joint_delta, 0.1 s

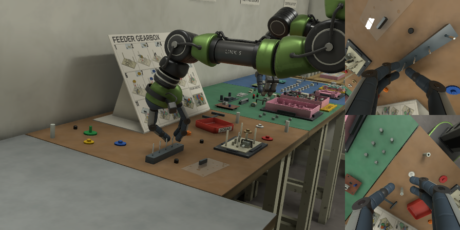R joints 3 -16 115 -27 -69 -135, 404 -287 118, -1 0 -100, -71 71 0, 31, tips 0 -25 146, 12 23 147, -12 23 146. L joints -2 -3 91 -9 -65 -131, 472 177 47, -9 -34 -94, 74 61 -30, 10, tips 0 14 146, 12 -13 147, -12 -13 147. Torso joints 739. Base. Camera -87 1169 391, 48 -84 -25, -86 -51 9

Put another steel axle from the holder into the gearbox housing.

R500500500500500500501t500500500i500500500m500500500 L500500500500500500494t500495500i500506500m500505500 B500500500
